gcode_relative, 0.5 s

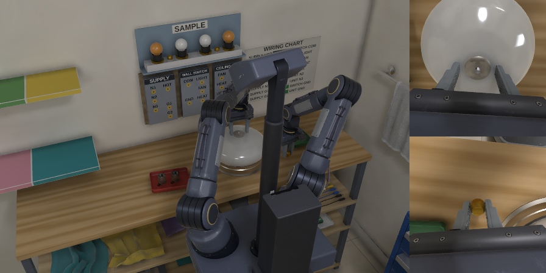R 407 -338 919, 0 1 -100, -19 98 0, 25. L 514 -147 1019, 0 0 -100, 9 100 0, 62. Base. Camera -819 460 2042, 77 -26 -58, -34 -94 -3

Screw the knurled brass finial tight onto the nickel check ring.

T1 G91 G1 X34.6 Y63.9 Z71.7 A-0.1 B0.0 C57.1 S0.4
T2 G91 G1 X-38.4 Y63.4 Z51.8 A0.0 B0.1 C1.8 S61.6
